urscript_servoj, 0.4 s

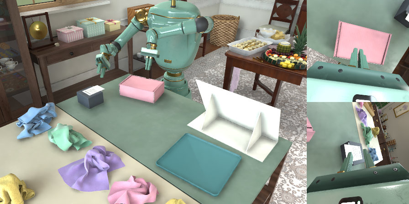R joints 41 34 -24 96 54 -51 -54, 681 -241 932, 85 34 -41, 48 -15 86, 32. L joints 117 13 -108 100 105 -85 114, 527 13 959, 37 -1 -93, 0 -100 1, 5. Torso joints 269. Base. Camera 1888 688 1625, -78 -36 -52, -43 90 1
servoj([0.7200, 0.6020, -0.4193, 1.6731, 0.9392, -0.8976, -0.9451]) # right
rq_move(180) # right
servoj([2.0347, 0.2311, -1.8936, 1.7527, 1.8333, -1.4787, 1.9956]) # left
rq_move(244) # left
set_torso([0.269])
set_base([0.000, 0.000, 0.0000])

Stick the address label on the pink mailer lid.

servoj([0.5761, 0.5526, -0.4239, 1.5832, 0.6737, -0.4673, -1.1838]) # right
rq_move(238) # left
set_base([0.000, 0.000, -0.0001])
